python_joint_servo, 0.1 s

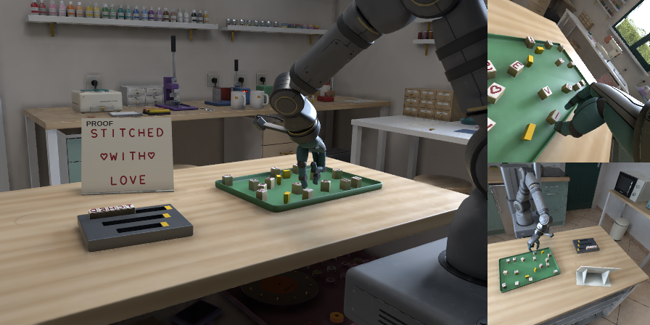R joints -38 18 -23 112 -36 56 112, 456 11 47, 0 1 -100, 27 -96 -1, 16, tips 13 19 104, 13 60 106, 5 36 62. Torso joints 446. Base. Camera -278 658 307, 82 -53 -22, -54 -84 1
arm.servo_j([-0.657, 0.322, -0.405, 1.958, -0.630, 0.985, 1.953])
arm.gripper.move(0.016)
arm.move_thumb(0.013, 0.019, 0.104)
arm.move_index(0.013, 0.060, 0.106)
arm.move_middle(0.005, 0.036, 0.062)
torso.move(0.446)
base.move(0.000, 0.000, 0.000)

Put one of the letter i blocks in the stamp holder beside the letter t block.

arm.servo_j([-0.650, 0.366, -0.403, 1.954, -0.627, 0.947, 1.970])
arm.gripper.move(0.017)
arm.move_index(0.013, 0.059, 0.106)
arm.move_middle(0.005, 0.036, 0.063)
